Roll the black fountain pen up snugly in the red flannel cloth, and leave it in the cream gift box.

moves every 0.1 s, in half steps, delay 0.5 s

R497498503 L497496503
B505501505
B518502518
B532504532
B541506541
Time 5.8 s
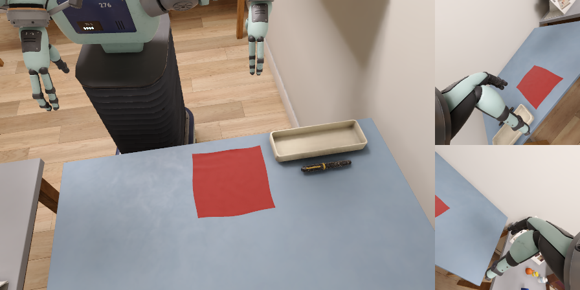C558 R417611360500600500501500400081t513490603i518589604m503590605e343568399 L518621391500600500499500600080t513510603i518411604m503410605e546616471

B541506540
R502498496 B532504531
B516502516
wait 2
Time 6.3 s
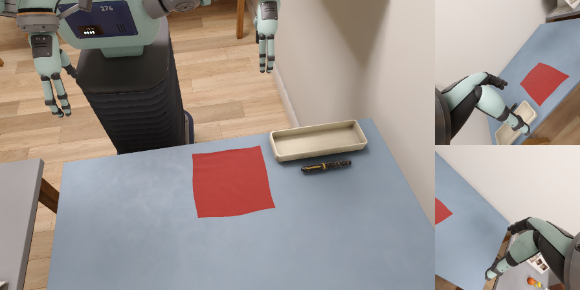C558 R429611349500600500509500400081t513490603i518589604m503590605e353569381 L526621389500600500491500600080t513510603i518411604m503410605e548615470

hold
hold
hold
hold
hold
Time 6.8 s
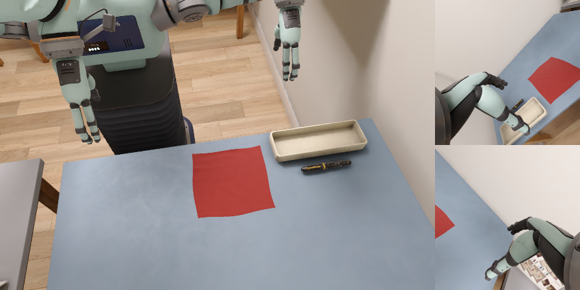C558 R438610343500600500515500401081t513490603i518589604m503590605e359568370 L533621388500600499485501599080t513510603i518411604m503410605e550616470

hold
hold
R502520509500496500500t500501501i500499501m500498500 L514522486503500500500t500499500i500501500m500502500
R508548514500492500500t500507501i500493501m500493500 L534550468506500501500t500493501i500507501m500507500
R513566520500488500500t500511501i500488501m500488500 L546566461506500501500t500488501i500512501m500512500
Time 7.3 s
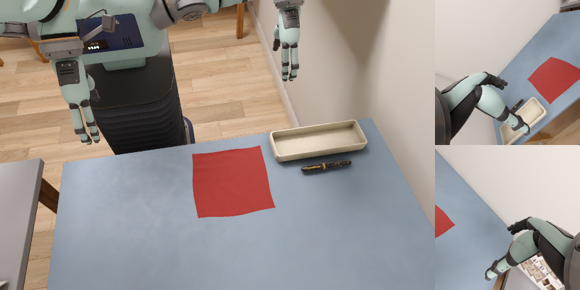C558 R439612341500600501515501401081t513490603i518589604m503590605e360568370 L533621386500600500485500599080t513510603i518411604m503410605e550616470

R515572529500486500500t500514501i500490500m500488500 L551574458504500499500t500485501i500514501m500512500
R513574533500484500500t500512500i500494499m500488500 L551576458504500499500t500488500i500512500m500512500
R512576531502484499500t500511500i500493499m500488500 L552576459506500501500t500489500i500511500m500512500
R514578530502484499500t500512500i500490500m500488500 L552576456506500501500t500487500i500510500m500512500
R514578530499484498500t500507500i500489500m500493500 L551576455504498499500t500498500i500501500m500502500
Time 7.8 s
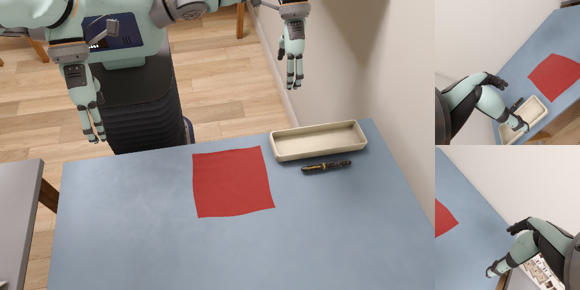C558 R441621344500600500521500402073t513496604i518581607m503583605e360572367 L540631381499600504485496599073t513504604i518419605m504417605e550617469

R512574529499486498500i500496500m500495500 L548574457504498499500t501488498i500507499m500503499
R513568526502488499500t500503500i500495500m500496500 L543570461506502501500t500499500i500503500m500503500e485408433
R511560524502488499500t500503500 L545558470504500499500t500497500i500505500m500505500
R507554522500488500500t500506499i500494499m500498499 L547546473502496496500i500502500m500504500
R506550521500490500500t500500499i500499500m500499500 L540544471502498496500t501485497i500510498m500504499
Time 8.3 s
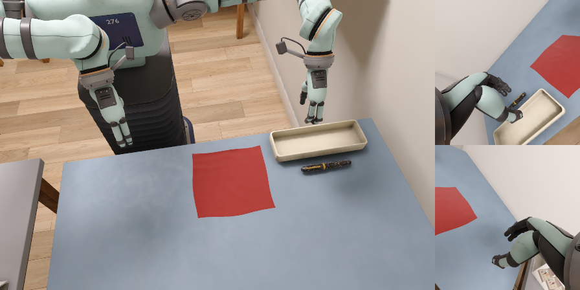C558 R445643352500600500535500406039t513514605i518566606m503565605e364582361 L554653369497599510485490598039t513486605i518434606m504434605e551613461

R509548521500490500500t500501500e517542489 L534552468502500499500t500501500i500501500m500501500
R510546520500490500500t500499500i500501500 L536554469503500500500t499502500i500498500
R506532513 L524538479t499506501
R501512507m500501500 L504516492
L496498501
